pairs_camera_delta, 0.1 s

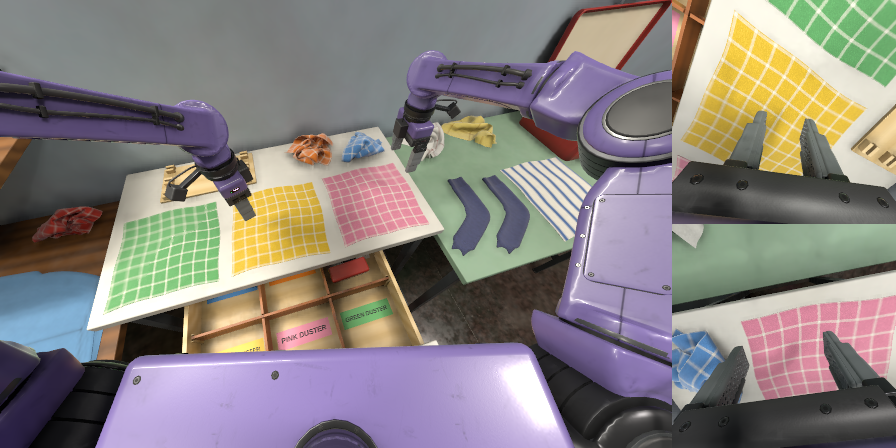R 193 -194 640, 0 53 85, 29 81 -51, 86. L -220 -39 533, 0 53 85, -61 -67 42, 40. Base. Camera 650, 0 -53 -85

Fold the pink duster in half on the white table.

R: position x=-2 y=-3 z=+13 rotation rx=-0.1 ry=+0.0 rz=+0.0 grip=-7 | L: position x=+46 y=-26 z=+29 rotation rx=+0.0 ry=+2.4 rz=+3.8 | base forward=+0 left=+0 turn_left=+0.0
